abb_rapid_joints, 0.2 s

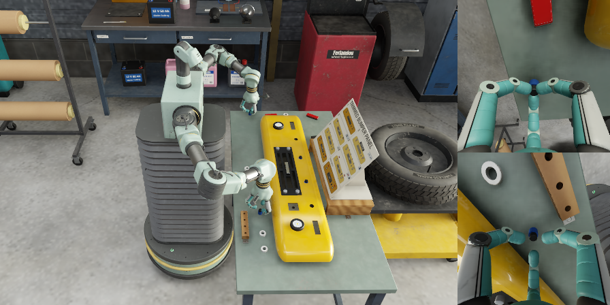R joints 99 75 -116 120 -122 88 79, 374 -393 36, 0 0 -100, -51 86 0, 30, tips 0 -23 133, 20 11 133, -20 12 132. L joints 66 75 -80 122 -132 98 -48, 366 381 15, 0 0 -100, 42 -91 0, 9, tips 0 13 132, 11 -6 132, -11 -6 132. Torso joints 325. Base. Camera 203 -1589 1382, 2 76 -65, 100 -1 2
T_ROB_R: MoveAbsJ [99.3,74.7,-115.8,119.7,-122.1,88.3,78.6], vmax, fine, tool0;
T_ROB_R: g_MoveTo 30.3;
T_ROB_R: Set_thumb [0.0,-23.3,132.7];
T_ROB_R: Set_index [20.0,11.3,132.7];
T_ROB_R: Set_middle [-20.0,11.7,132.3];
T_ROB_L: MoveAbsJ [65.7,74.9,-80.0,121.5,-132.4,98.1,-48.0], vmax, fine, tool0;
T_ROB_L: g_MoveTo 9.3;
T_ROB_L: Set_thumb [0.0,12.9,131.6];
T_ROB_L: Set_index [10.8,-6.4,131.9];
T_ROB_L: Set_middle [-10.7,-6.4,132.0];
Set_torso [325.3];
Set_base [0.0,0.0,0.0];

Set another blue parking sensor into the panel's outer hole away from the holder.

T_ROB_R: Set_thumb [0.0,-23.0,132.7];
T_ROB_R: Set_index [20.2,11.6,132.9];
T_ROB_R: Set_middle [-19.4,11.4,132.3];
T_ROB_L: MoveAbsJ [68.1,75.1,-79.2,122.4,-131.7,101.4,-49.2], vmax, fine, tool0;
T_ROB_L: g_MoveTo 0.0;
T_ROB_L: Set_thumb [0.0,-0.3,121.2];
T_ROB_L: Set_index [-8.6,5.0,113.7];
T_ROB_L: Set_middle [8.8,4.6,113.6];
